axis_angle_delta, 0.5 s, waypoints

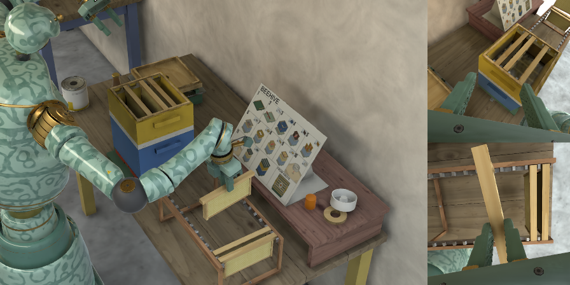R 481 -502 309, 16 2 -99, 15 -99 1, 17. L 476 250 458, 38 -66 -64, -87 -50 0, 62. Base. Camera -294 -1726 1664, 39 66 -64, 86 -51 0

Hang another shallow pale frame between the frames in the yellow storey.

right position: 0.0 17.9 7.7; rotation: 0.02 0.01 1.00 27.5; gripper: 0.1
left position: 0.0 0.0 0.0
base: 0.0 0.0 0.0
